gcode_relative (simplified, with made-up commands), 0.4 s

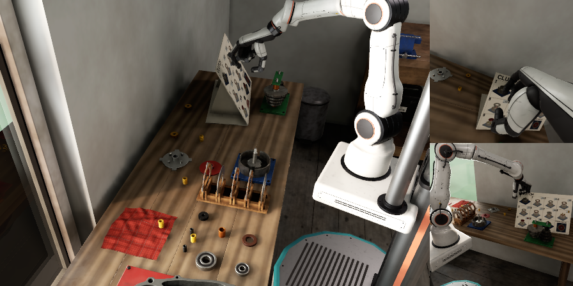R 621 -152 263, 4 16 -99, 100 8 5, 25, tips 24 34 155, 23 99 156, 9 62 105, -14 57 94, -31 55 85. Base. Camera -31 1226 1008, 40 -70 -59, -86 -51 1

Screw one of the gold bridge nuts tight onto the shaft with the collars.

G91 G1 X21.6 Y84.5 Z-0.6 A-2.7 B0.0 C-7.4 S25.6
